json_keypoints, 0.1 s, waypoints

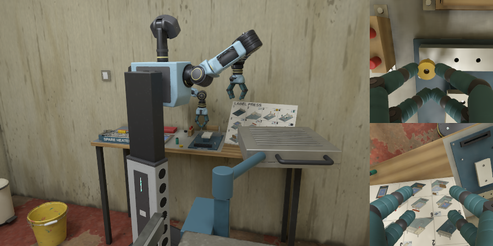R 394 -286 1191, 0 0 -100, 0 100 0, 45, tips 19 -31 131, 19 30 131, -19 30 131, -19 -30 131. L 495 28 947, 0 1 -100, 34 -94 -1, 17, tips 19 11 130, 19 -23 131, -19 -6 129, -19 6 129. Base. Camera -1045 -942 1426, 78 57 -25, 58 -81 -2
{"right": {"points": [393.2, -286.5, 1311.3, 393.6, -318.7, 1191.2, 393.6, -253.9, 1191.3], "thumb": [18.6, -30.6, 131.1], "index": [18.6, 30.4, 131.1], "middle": [-18.6, 30.4, 131.1], "ring": [-18.6, -30.4, 131.1]}, "left": {"points": [495.5, 26.4, 1066.5, 501.7, 10.2, 946.3, 489.0, 45.1, 946.7], "thumb": [18.6, 10.6, 130.3], "index": [18.6, -22.7, 130.8], "middle": [-18.6, -6.0, 128.8], "ring": [-18.6, 6.2, 128.8]}, "base": [0.0, 0.0, 0.000]}

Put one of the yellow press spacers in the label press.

{"right": {"points": [393.7, -286.3, 1311.3, 393.5, -318.7, 1191.2, 393.6, -253.6, 1191.3], "thumb": [18.6, -30.0, 131.2], "index": [18.6, 30.9, 131.3], "middle": [-18.6, 30.9, 131.3], "ring": [-18.6, -30.9, 131.3]}, "left": {"points": [495.4, 27.4, 1045.4, 499.2, 17.5, 925.4, 491.6, 38.3, 925.5], "thumb": [18.6, 3.7, 127.3], "index": [18.6, -10.7, 126.8], "middle": [-18.6, 0.8, 125.9], "ring": [-18.6, -0.6, 125.7]}, "base": [0.8, -0.2, -0.001]}
